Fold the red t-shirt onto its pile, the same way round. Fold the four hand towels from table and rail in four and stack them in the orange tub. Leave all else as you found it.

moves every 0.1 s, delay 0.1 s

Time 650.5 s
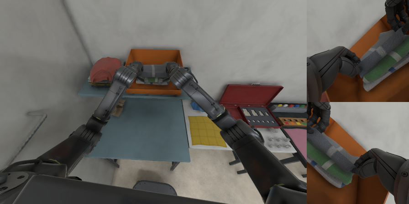C550 R522596381496586551493449586002t515535604i518550606m504548605r489543602l477544592e577594288 L484596382508586551486551415003t512466603i519451605m503449605r489455602l477454592e435608290 E507550

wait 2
R500499500t499513495i499489496m500495498 L500499500t502489496i499508498m500505498l500499500
R500499501t498505498i499494498m500498499r500504500l500504500 L500499501t501497499i499503499m500503499r500496500l500496500
R500498502t497496500i499500499m500502500r500508500l499508500 L501498502t501505501i499498500m500499500r500493500l500494500
R500498503t497494501i499501500l500508500 L501498502t500507501i499497500r500493500l500494500
R500497503t497490501i500504499m500506500r500508500l499508500 L501498502t500510501i499494500m501496500r500493500l500493500
R500497503t498493500i500503499m499504500r500504500l500504500 L501498502i500497500m500498500r500497500l500496500
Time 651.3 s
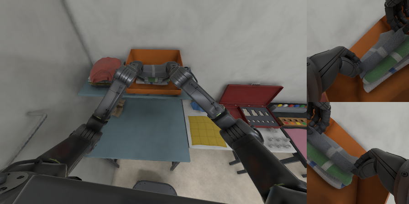C550 R522596382496586551493449586006t514531604i518550605m504549605r489549602l476550592e577594288 L484596383508586551486551415009t513470604i518449605m503448605r489450602l477449592e436608291 E507550

Rt499493500i500505500m500506500r500506500l500506500 L501497501t500506500i500496500m500496500r500495500l500495500
R500498501t500498500i500502500m500502500r500502500l501503500 Lr500497500
R500497500t501496500i500505500m500505500r500505500l501506500 L500497500t500503500i500496500m500496500r500495500l500495500
R500497499t501498500i500503500m500502500l500503500 L500497499
R500497496t500497500i500504500m500503500r500504500l500503500 L499497496
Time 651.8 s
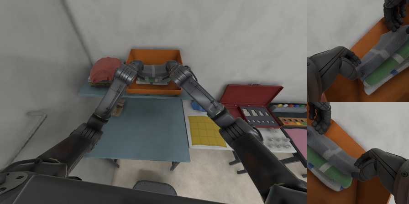C550 R522595383496586551493449586022t513522604i518556605m503557605r489556602l477559592e576593289 L484595384508586551486551415023t512479604i517443605m503443605r489442602l477441592e436607292 E507550

R501497492 L499498492
R502497486t500499500 L498498486
R502497481 L497497482
R502498480 L497497480
R501498482 L498498482
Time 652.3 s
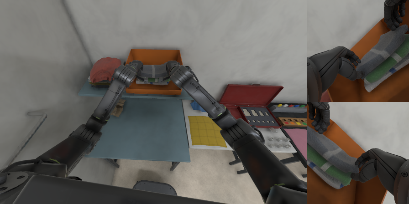C550 R523594379496586551493449586026t513520604i518559605m503559605r489559602l477560592e579594287 L484594380508586551486551415025t512479604i518442605m503442605r489441602l477439592e434609289 E507550

R501499488
L499499494
hold
hold
hold
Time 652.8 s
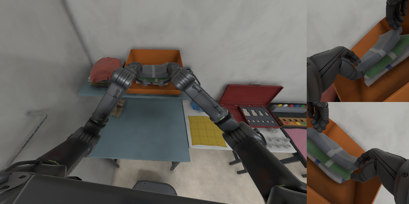C550 R523594376496586551493449586026t513520604i518559605m503559605r489559602l477560592e580595286 L483594377508586551486551415025t512479604i518442605m503442605r489441602l477439592e434609288 E507550

hold
hold
R500499498
L501499498
R499499498
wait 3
R500495494503500500500 L500495495502500500500
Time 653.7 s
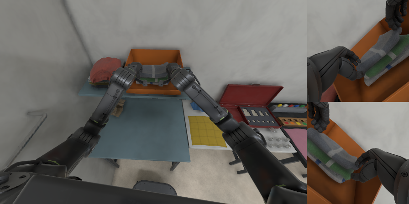C550 R523594376496586551493449586026t513520604i518559605m503559605r489559602l477560592e579595286 L483594377508586551486551415025t512479604i518442605m503442605r489441602l477439592e434609288 E507550

R500490490505500500500 L499490491504500499500
R501483483508500501500 L499484484508500498500
R501478479510499501500 L498478479510500498500
R501475475512500501500e511504491 L497475476512499498500
R502474475513500501500 L496474476512499498500
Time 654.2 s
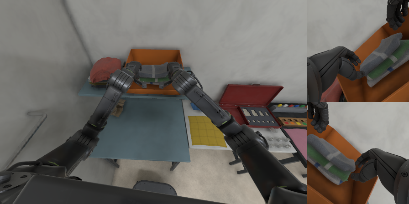C550 R523587370495580560493440580026t513520604i518559605m503559605r489559602l477560592e582597283 L483587372510580559487560421025t512479604i517442605m503442605r489441602l477439592e432611285 E507550

R504474475513501501500 L493474476512499498500
R506476476512501501500 L490475477512499498500
R506479479511501501500 L489479480511499499500
R506483483509501501500 L490483484509499499500
R504489489 L493489489
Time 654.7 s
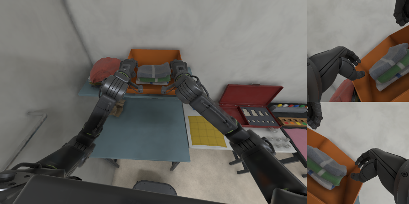C550 R524579363495570571495429570026t513520604i518559605m503559605r489559602l477560592e586599280 L480579364510571570490571430025t512479604i518442605m503442605r489441602l477439592e429613281 E507550

hold
hold
hold
hold
hold
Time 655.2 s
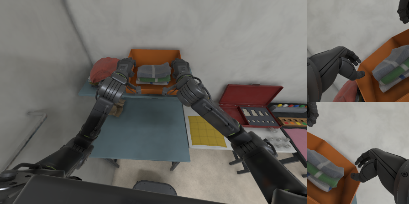C550 R525577361495568573495427568026t513520604i518559605m503559605r489559602l477560592e587600279 L478577363510568572490573432025t512479604i517442605m503442605r489441602l477439592e428614279 E507550

R505503490500501500500t500499500m500501500l500501500 L502504490500498500500e501503495
R509507481t500498500i500501500m500502500r500502500l500502500 L504510481500496500500e504509488
R516515470499502500500 L507519469500493500500e510516477
R520523463498503500500t500498500i500502500m500502500r500502500l500502500 L509526462499491500500e515521468
R522529463498503499500 L510532463498490500500e521523460
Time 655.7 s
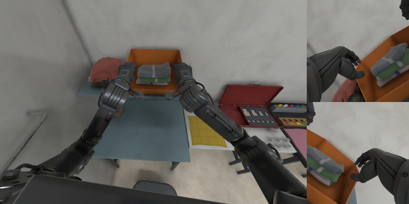C550 R528580355496568573496427568029t512519604i518560605m503560605r489561602l477562592e590601275 L479581357507568573494573432025t512479604i517442605m503442605r489441602l477439592e429616276 E507550

R521535467497502499500t500498500i500502500m500502500r500501500l500502500 L508536469498490500500e527523454
R519541473497501499500m500501500 L506542477497492500500e523520453
R517547479497500500500t500498500i500502500m500501500r500502500l500502500 L504546483497494500500
R515552483496500500500r500501500e518506463 L503550488496495500500
R512552486496499500500 L502550490496496500500
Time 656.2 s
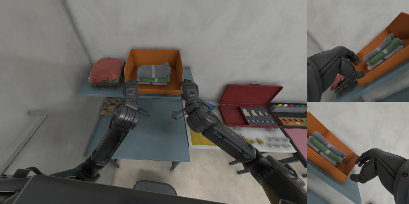C550 R537598344497571570497430571033t512516604i518563605m503562605r489563602l477565592e599607257 L482599347498571570502570429025t512479604i517442605m503442605r489441602l477439592e437626256 E507550

R508539490 L502537493
L501521495
hold
R500502498
hold
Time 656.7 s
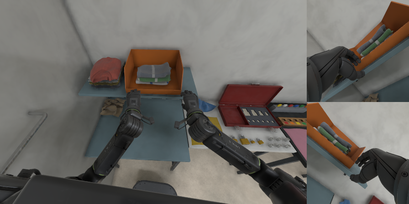C550 R539608341497573568497432573034t512516604i518563605m503562605r489563602l477565592e602607251 L482608345497573568504568427025t512479604i517442605m503442605r489441602l477439592e437627249 E507550

hold
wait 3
L499500500
hold
hold
L499499499
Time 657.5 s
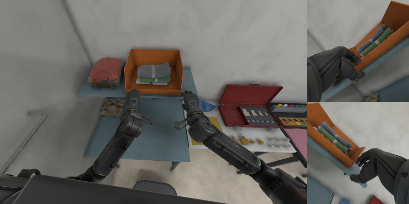C550 R539608341497573568497432573034t512516604i518563605m503562605r489563602l477565592e602607251 L482608345497573568504568427025t512479604i517442605m503442605r489441602l477439592e437627249 E507550

hold
hold
R502517496498500500500m500501500r500501500 L499516497499499500500
R504535492496499499500t500499500l500501500 L499532495497497500500
R506549489492498499500m500501500 L498545494495496500500e501502481
R507553486490498499500i500501500m500501500 L497550494494496500500e501501482
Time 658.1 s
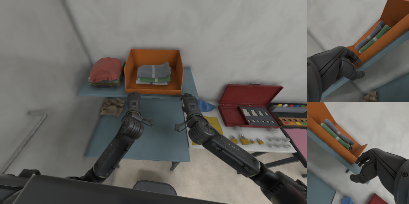C550 R540616339497576565496434575035t512516604i518563605m503563605r489564602l477566592e603608247 L482616344495575566506566425025t512479604i517442605m503442605r489441602l477439592e438627245 E507550

R507554486487497499500 L495551496494496499500e501500485
R505553486487497499500 L493551497493495499500e501500487
R504546488488497499500 L492544498494496499500
R502537490490498499500 L492535498495497500500e496500497
R501523493 L494521498497498500500e495499501
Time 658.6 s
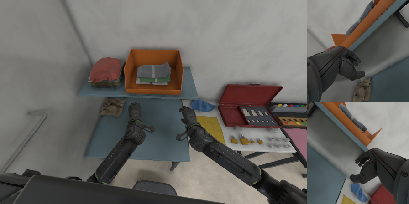C550 R542636335496585552492447585036t512515604i518564605m503564605r489564602l477566592e604608243 L480635343492580560510560421025t512479604i517442605m503442605r489441602l477439592e437627241 E507550

L497511499
hold
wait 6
R499499500
hold
hold
